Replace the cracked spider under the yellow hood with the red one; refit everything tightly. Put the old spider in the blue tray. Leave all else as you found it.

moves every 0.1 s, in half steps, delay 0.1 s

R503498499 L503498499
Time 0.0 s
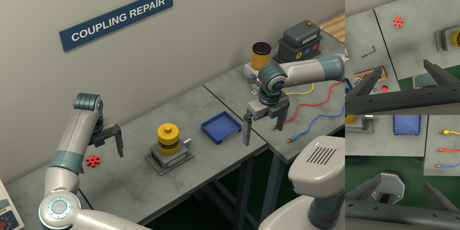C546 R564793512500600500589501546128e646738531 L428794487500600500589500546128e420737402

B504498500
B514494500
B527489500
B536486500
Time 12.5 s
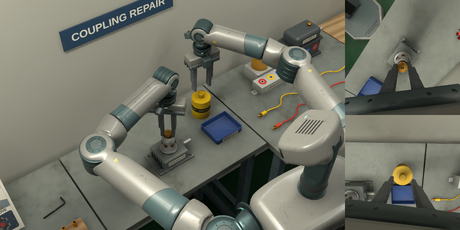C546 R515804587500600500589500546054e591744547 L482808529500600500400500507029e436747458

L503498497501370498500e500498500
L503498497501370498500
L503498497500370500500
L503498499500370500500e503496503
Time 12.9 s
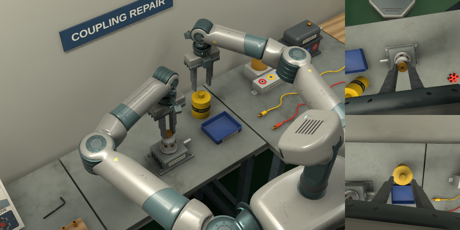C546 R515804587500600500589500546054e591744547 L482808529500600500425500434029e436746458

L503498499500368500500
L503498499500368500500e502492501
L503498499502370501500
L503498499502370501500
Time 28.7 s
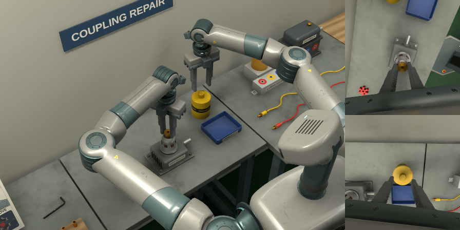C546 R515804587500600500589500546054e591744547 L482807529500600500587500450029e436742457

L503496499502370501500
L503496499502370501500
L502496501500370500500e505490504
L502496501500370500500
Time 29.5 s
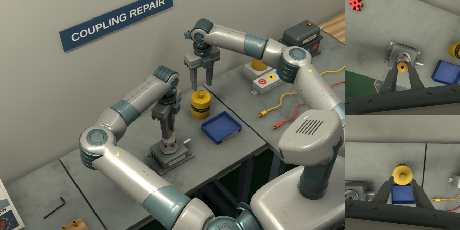C546 R515804587500600500589500546054e591744547 L482807529500600500538500592029e437739457

L503496499502370501500e504488501
L501496498500376500500
L501496498500414500500
L501496498500456500500
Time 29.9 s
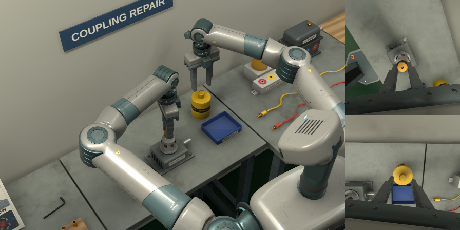C546 R515804587500600500589500546054e591744547 L482807529500600500461500592029e437736457

hold
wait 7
L501496496500500500510
L501496496500500500508
hold
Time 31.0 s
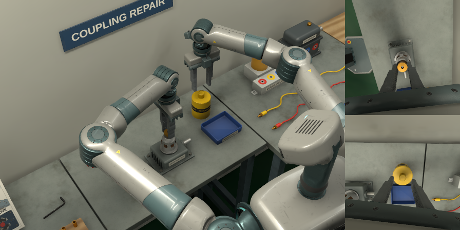C546 R515804587500600500589500546054e591744547 L482807529500600500444500583029e437736457

hold
hold
L503498499
L502498501500524500500
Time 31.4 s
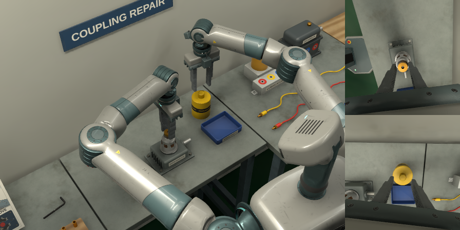C546 R515803587500600500589500546054e591744547 L482806529500600500444500583037e437736457

L503498499500566500500
L503498499502604501500e499510502
L501498498502624501500
L501498498500630500500
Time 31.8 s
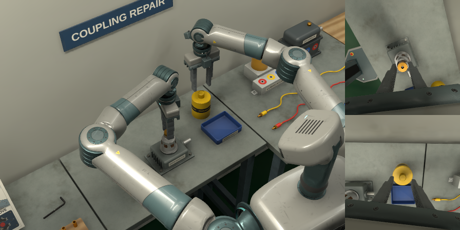C546 R515804587500600500589500546054e591744547 L482806529500600500473500596037e437737457

L503498499499630502500
L503498499499630502500e504514508
L503498499500630500500
L501498496500632500500
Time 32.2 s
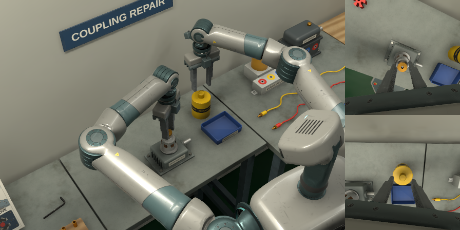C546 R515804587500600500589500546054e591744547 L482806529500600500550500587037e437739457

L501498498500630500500e504512508
L501498498499630502500
L503498499499630502500
L503498499500632500500e503510505
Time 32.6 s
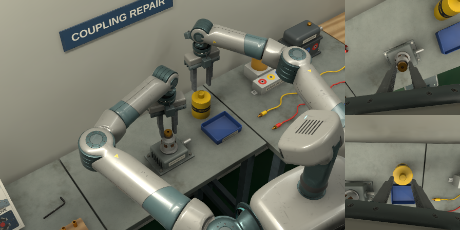C546 R515804587500600500589500546054e591744547 L482806529500600500597500524037e436741457

L503498499500632500500
L501498498500630500500
L501498498500630500500
L501498498500630500500e503510505
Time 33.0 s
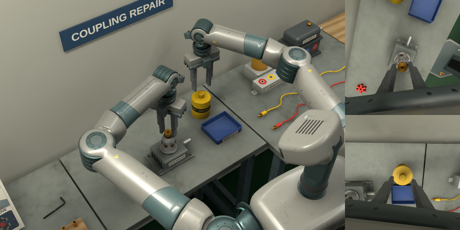C546 R515804587500600500589500546054e591744547 L482806529500600500585500447037e436742457

L501498498502630501500
L503498497502630501500
R503498497 L503498497501630503500e501508503
L503498499499632502500
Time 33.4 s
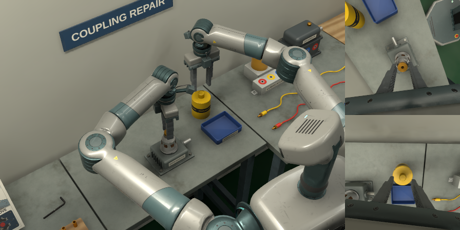C546 R515804587500600500589500546054e591744547 L482806529500600500522500402037e436744457

L503498499499632502500
L503498499500630500500
L501498498500630500500e501508503
L501498498500630500500
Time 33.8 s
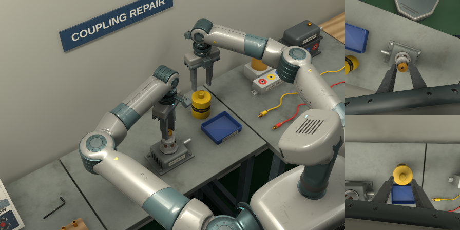C546 R515804587500600500589500546054e591744547 L483806529500600500453500412037e436746458

L501498498500630500500
L503498499500630500500e501510503
L501498498500630500500
L501498498500608500500
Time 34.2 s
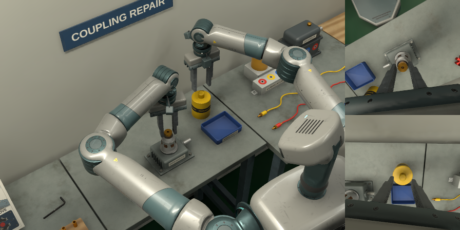C546 R515804587500600500589500546054e591744547 L482806529500600500402500481037e436747458

L503498499500564500500
L503498499500526500500
hold
L501498498500500500463
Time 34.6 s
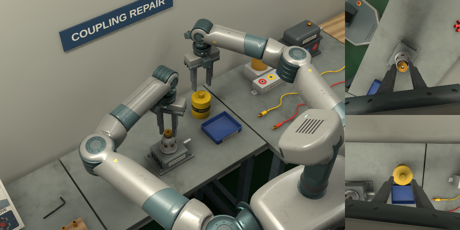C546 R515804587500600500589500546054e591744547 L482806529500600500404500529037e436747458

hold
hold
hold
L503498497500476500500e503496503
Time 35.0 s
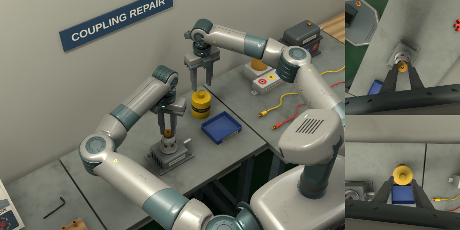C546 R515804587500600500589500546054e591744547 L482806529500600500404500529029e436747458

L503498497500434500500
L503498497500396500500
L503498497500376500500e503496503
L503498497500370500500
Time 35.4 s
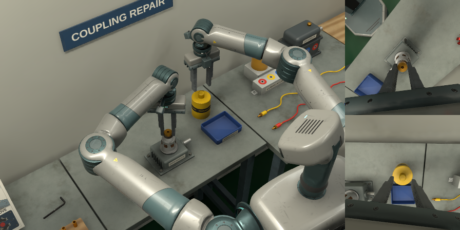C546 R515804587500600500589500546054e591744547 L482806529500600500400500498029e436747458

L503498497500370500500
L503498497500370500500e503494503
L503498497500370500500
L503498497500368500500
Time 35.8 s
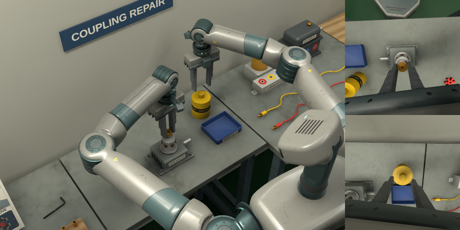C546 R515804587500600500589500546054e591744547 L482806529500600500432500427029e436745458

L503498497500368500500
L503498497500370500500e503496503
L503498497500370500500
L503498499500370500500
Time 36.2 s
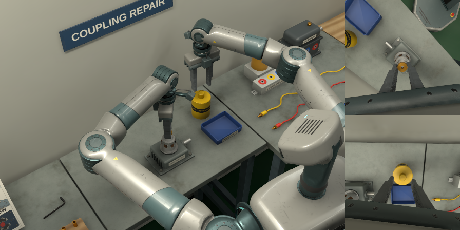C546 R515804587500600500589500546054e591744547 L482806529500600500505500400029e436744457

L503498499500370500500e502492501
L503498499500370500500
L503498499500368500500
L503498499500368500500e502492501
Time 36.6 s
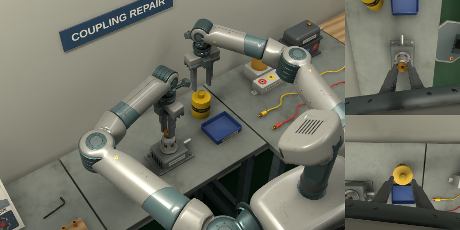C546 R515803587500600500589500546054e591744547 L482806529500600500575500434029e436743457

L503498499500368500500
L503498499500370500500
L503498499500370500500
L503498499502370501500e505490504
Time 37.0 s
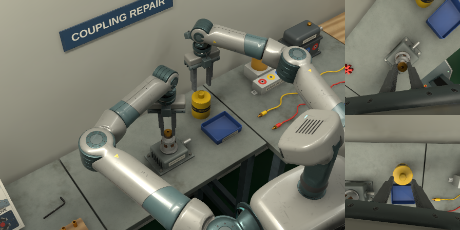C546 R515804587500600500589500546054e591744547 L482806529500600500600500508029e436741457

L503498499500370500500
L503498499500370500500
L503498499500368500500
L503498499500368500500e504488501
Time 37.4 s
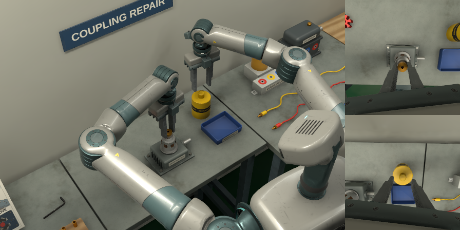C546 R515804587500600500589500546054e591744547 L482806529500600500564500577029e437739457

L503498499500368500500
L503498499500370500500
L503498499500370500500
L503498499500394500500e505490504
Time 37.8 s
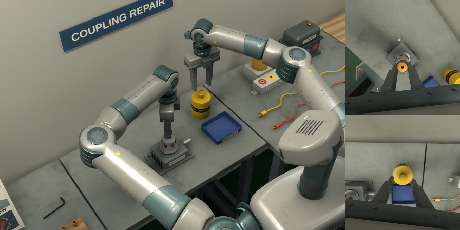C546 R515804587500600500589500546054e591744547 L482806529500600500489500599029e437737457

L503498499500436500500
L503498499500474500500
hold
hold
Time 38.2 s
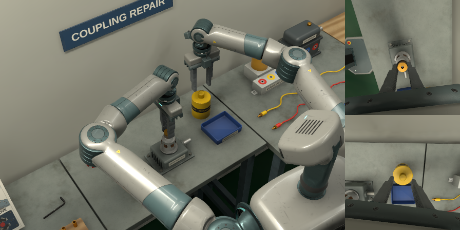C546 R515803587500600500589500546054e591744547 L482806529500600500445500583029e437735457

hold
L503498497500500500510
L503498497500500500508
hold
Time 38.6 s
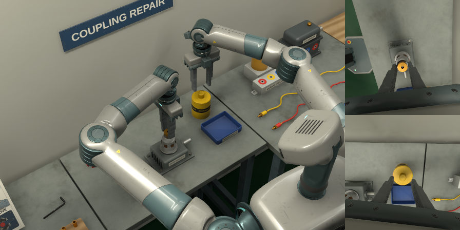C546 R515804587500600500589500546054e591744547 L483806529500600500444500583039e437735457

L501498498
L501498498500524500500
L501498498500566500500
L501498498500604500500
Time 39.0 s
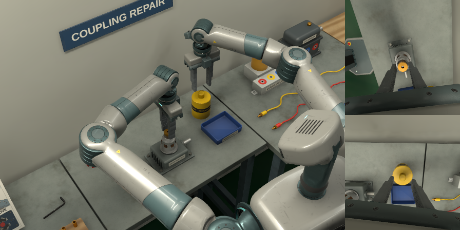C546 R515804587500600500589500546054e591744547 L483806529500600500451500587037e437735457

L501498498500624500500e501516504
L503498499500630500500
L501498498500630500500
L503498499500630500500e501514504
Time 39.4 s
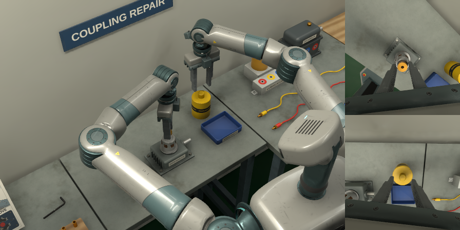C546 R515804587500600500589500546054e591744547 L483806529500600500523500597037e437738457

L501498498500630500500
L503498499500630500500
L501498498500630500500e503510505
L503498499502632501500
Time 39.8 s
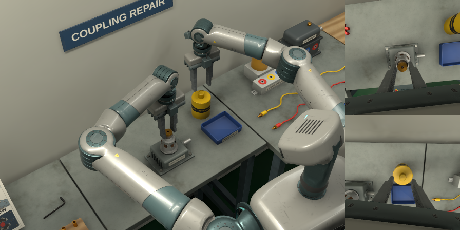C546 R515804587500600500589500546054e591744547 L482806529500600500585500552037e436740457

L501498498501632503500
L503498497499632502500
L501498498499630502500e503512505
L503498499500630500500
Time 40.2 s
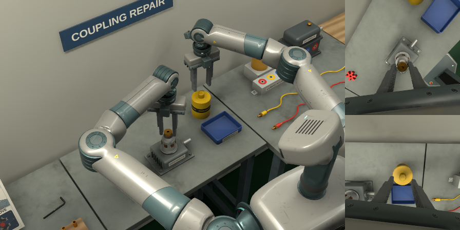C546 R515804587500600500589500546054e591744547 L482806529500600500597500474037e436742457

L501498498500630500500
L501498498500606500500
L501498498500564500500
L503498499
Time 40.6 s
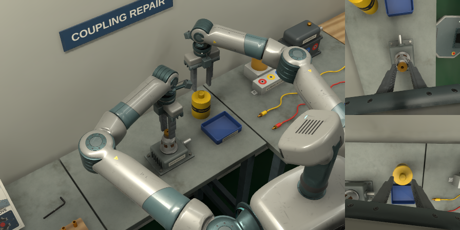C546 R515804587500600500589500546054e591744547 L482806529500600500556500417037e436744457

hold
L503498499500500500463
hold
hold
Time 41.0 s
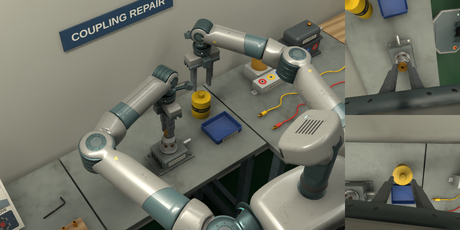C546 R515804587500600500589500546054e591744547 L482806529500600500551500414029e436744457

hold
L503498499500476500500e503494503
L503496499500434500500
L503496499500396500500
L503494497500376500500e505488504
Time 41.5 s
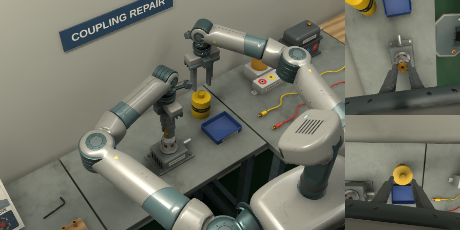C546 R515803587500600500589500546054e591744547 L482806529500600500563500422029e436743457

L503494497500370500500
L503494497500370500500
L503494497500370500500
L503494497500370500500e505488504
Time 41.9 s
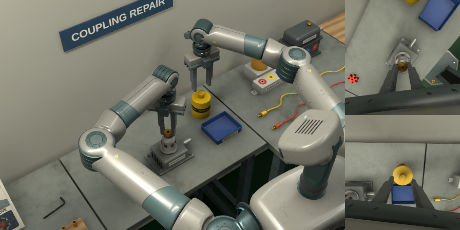C546 R515804587500600500589500546054e591744547 L482806529500600500599500488029e436741457

L503494497500368500500
L503494497500368500500
L503494497500370500500
L503494497500370500500
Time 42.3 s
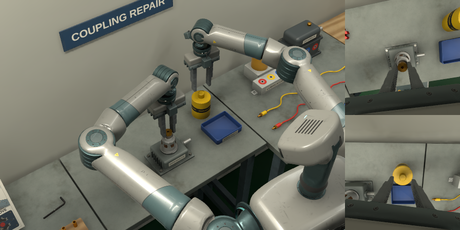C546 R515804587500600500589500546054e591744547 L482806529500600500578500563029e436739457

L503494497500370500500e505488504
L503494497500368500500
L503494497500368500500
L503494497500370500500e506484502
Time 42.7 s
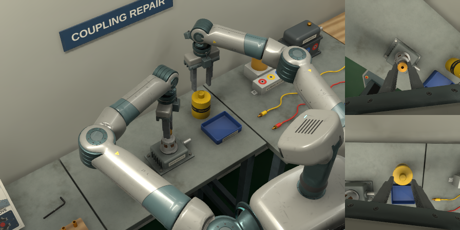C546 R515804587500600500589500546054e591744547 L482806529500600500509500600029e437737457

L503494499500394500500
L503496499500436500500
hold
hold
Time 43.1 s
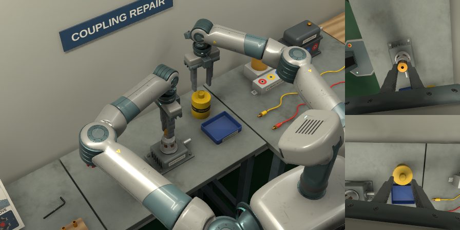C546 R515804587500600500589500546054e591744547 L482805529500600500447500585029e437734457

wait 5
L503498499
hold
hold
L503474497
L497452491
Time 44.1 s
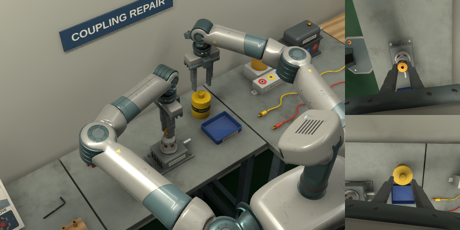C546 R515804587500600500589500546054e591744547 L482805529500600500445500583029e437734457

L475446468
R500496494500500500503 L448466442
R487494475 L427496423
R472492451 L418522416
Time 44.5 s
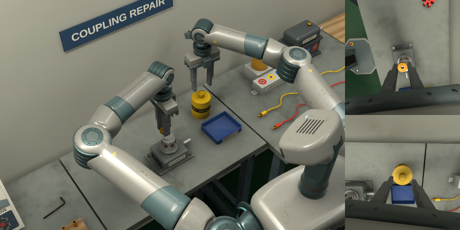C546 R515804587500600500589500546057e591744547 L477798523500600500445500583029e434731451

R456490422 L419542414
R444486401 L422552417e446536410
R438484389 L424558418e452534410
R436482384 L426562418e458538412
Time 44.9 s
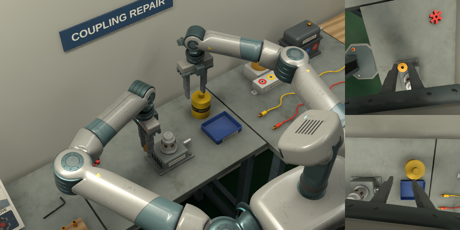C546 R507802573500600500589500546057e589743546 L463806508500600500445500583029e423736435

R436484384 L425562420e463536410
R437484384e443488475 L425562420
R437484384e442482470 L429566423
R437484386e437486466 L435570430
